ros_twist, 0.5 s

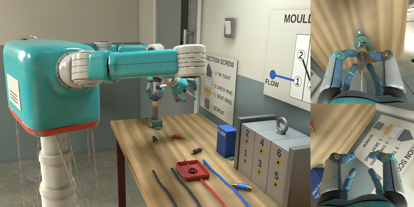R 528 -206 201, 81 13 -58, 59 -29 76, 48, tips 0 -31 123, 30 0 123, 0 31 123, -31 0 123. L 499 7 153, 0 -1 -100, -98 -19 0, 38, tips 0 26 123, 26 0 123, 0 -26 123, -25 0 123. Base. Camera -332 -1177 520, 55 79 -27, 82 -57 0

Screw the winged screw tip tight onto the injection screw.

right_twist: {linear: {x: 0.000, y: 0.000, z: 0.000}, angular: {x: 0.00, y: 0.00, z: 0.00}}
right_gripper: {position: 0.048}
right_thumb: {thumb_x: 0.000, thumb_y: 0.000, thumb_z: 0.000}
right_index: {index_x: 0.000, index_y: 0.000, index_z: 0.000}
right_middle: {middle_x: 0.000, middle_y: 0.000, middle_z: 0.000}
right_ring: {ring_x: 0.000, ring_y: 0.000, ring_z: 0.000}
left_twist: {linear: {x: 0.001, y: 0.000, z: 0.000}, angular: {x: 0.00, y: 0.01, z: 1.88}}
left_gripper: {position: 0.038}
left_thumb: {thumb_x: 0.000, thumb_y: 0.000, thumb_z: 0.000}
left_index: {index_x: 0.000, index_y: 0.000, index_z: 0.000}
left_middle: {middle_x: 0.000, middle_y: 0.000, middle_z: 0.000}
left_ring: {ring_x: 0.000, ring_y: 0.000, ring_z: 0.000}
cmd_vel: {linear: {x: 0.000, y: 0.000}, angular: {z: 0.000}}
